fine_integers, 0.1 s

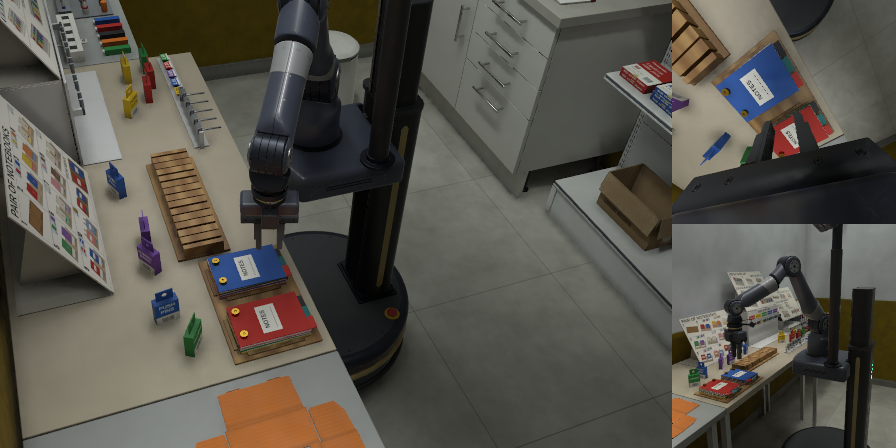R 316 427 150, 0 0 -100, -96 30 0, 30. Base. Camera 652 1420 1182, -32 -66 -68, -92 38 7
31566,42701,15012,18625,-25273,14,3033,0,0,0

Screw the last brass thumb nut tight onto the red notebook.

29867,40419,16667,18621,-25265,25,7033,-7,-3,2
